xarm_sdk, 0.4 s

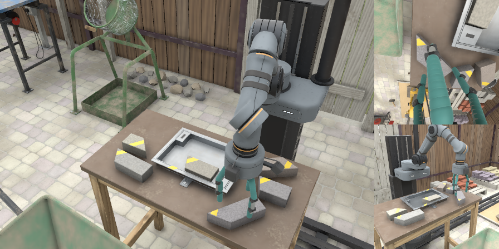R 592 103 69, 0 0 -100, -59 -81 0, 96. Camera 1208 308 853, -67 -41 -62, -51 86 -2
arm.set_servo_cartesian([591.6, 103.4, 69.1, 179.9, 0.1, -36.0])
arm.set_gripper_position(637)

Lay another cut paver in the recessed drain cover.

arm.set_servo_cartesian([592.0, 102.9, 57.6, 180.2, 0.2, -35.9])
